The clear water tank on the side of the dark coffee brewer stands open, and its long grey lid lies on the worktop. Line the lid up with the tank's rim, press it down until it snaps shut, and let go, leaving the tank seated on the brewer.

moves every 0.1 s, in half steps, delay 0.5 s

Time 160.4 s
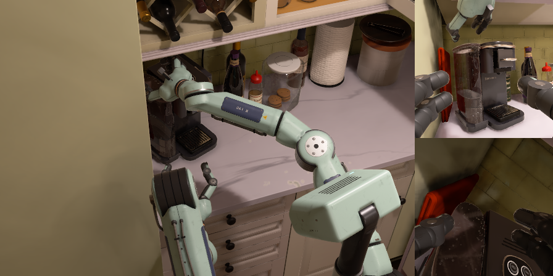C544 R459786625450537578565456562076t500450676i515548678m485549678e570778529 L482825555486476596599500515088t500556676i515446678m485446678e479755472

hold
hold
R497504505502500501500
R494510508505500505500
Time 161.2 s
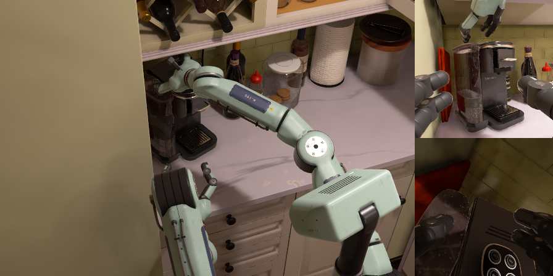C544 R465787630451544576565461565076t500450676i515548678m485549678e570780530 L482825555486476596599500515088t500556676i515446678m485446678e479755472

R501518502500500500500
R501522502
R501526504t500496501
R502528506
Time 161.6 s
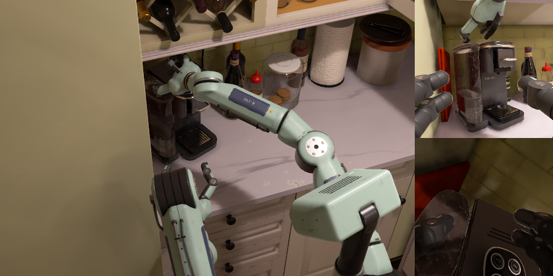C544 R463790632450540577566460564076t500450676i515548678m485549678e571781531 L482825555486476596599500515088t500556676i515446678m485446678e479754472

R502528508t500493501
Rt500491501
Rt500490501
Rt500489501
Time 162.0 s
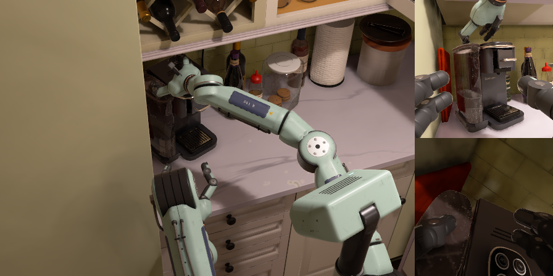C544 R463791631449538577567462564072t500454676i515548678m485549678e572781532 L482824555486476596599500515088t500556676i515446678m485446678e479755472

R502522508
R502508506t500485501i500504500m500503500
R503492503t500480500i500507500m500506500
R513474488t500477499i500510500m500510500e512486497
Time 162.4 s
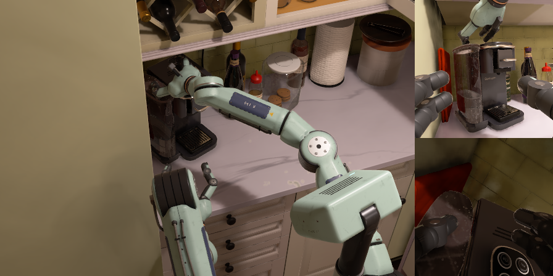C544 R463792631448538577567463564072t500454676i515548678m485549678e573782532 L482824554486476596599500515088t500556676i515446678m485446678e479755472

R526462466t500475498i500511500m500511500
R549458445498500499500t500485498i500511500m500512500
R564466431489502499500t500498500i500510500m500510500 L502498499
R571480426481502499500t500506501
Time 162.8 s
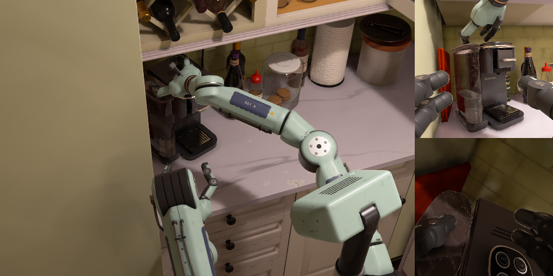C544 R464791632449539577567462564078t500449677i515550678m485550678e573781531 L482825555486476596599500515088t500556676i515446678m485446678e479755472

R570486425475502501500
R569490427473502499500e573454478
R561490434475502499500e561464479
R544494450481502499500
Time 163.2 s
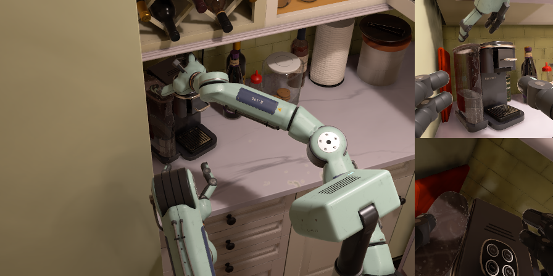C544 R471784623449540576567462564117t500423675i515563678m485564678e586771530 L482824555486476596599500515088t500556676i515446678m485446678e479754472

R528496467487502499500
R514498484
R505498495496500499500
hold
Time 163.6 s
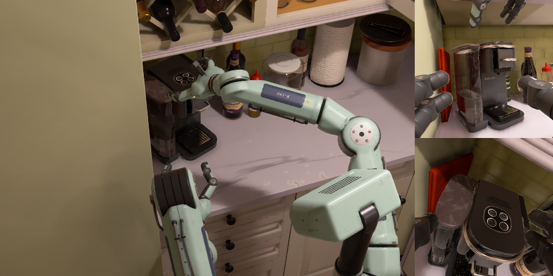C544 R486781607451552570568473568115t500430676i515568678m485568678e602761526 L482824555486476596599500515088t500556676i515446678m485446678e479754472

hold
hold
hold
hold
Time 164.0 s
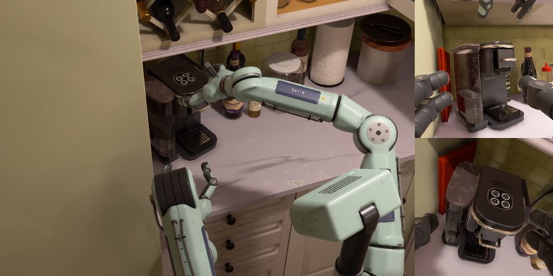C544 R491780601451556567569478569115t500430676i515568678m485568678e606758523 L482824555486476596599500515088t500556676i515446678m485446678e479754472

hold
hold
hold
hold
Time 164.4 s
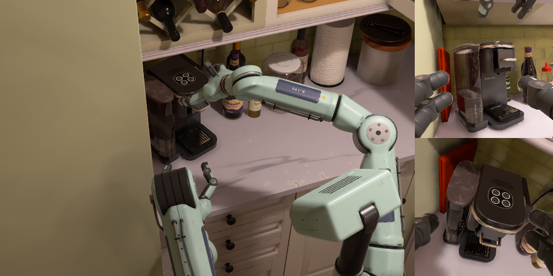C544 R491780601451557566569478569115t500430676i515568678m485568678e606758524 L482824555486476596599500515088t500556676i515446678m485446678e479754472

hold
hold
hold
hold
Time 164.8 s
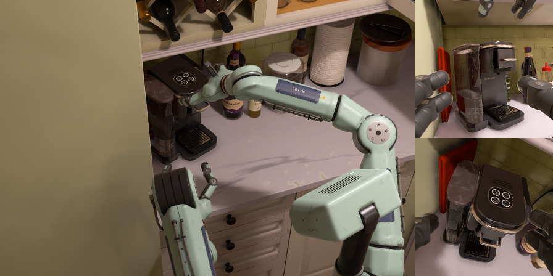C544 R491780601451557566569478569115t500430676i515568678m485568678e606758524 L482824555486476596599500515088t500556676i515446678m485446678e479754472

hold
hold
hold
hold
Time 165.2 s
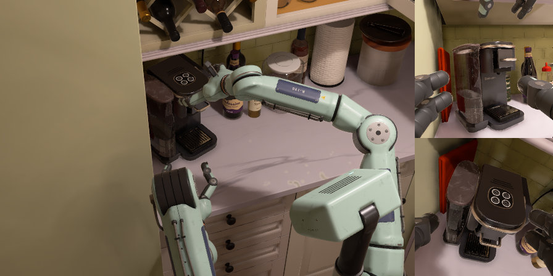C544 R491780601451557566569478569115t500430676i515568678m485568678e606758524 L482824555486476596599500515088t500556676i515446678m485446678e479754472

hold
hold
hold
hold
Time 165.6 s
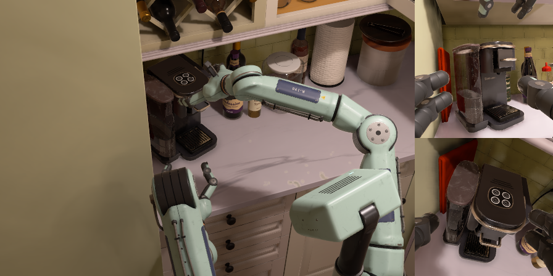C544 R491780601451557566569478569115t500430676i515568678m485568678e606758524 L482825555486476596599500515088t500556676i515446678m485446678e479754472

done
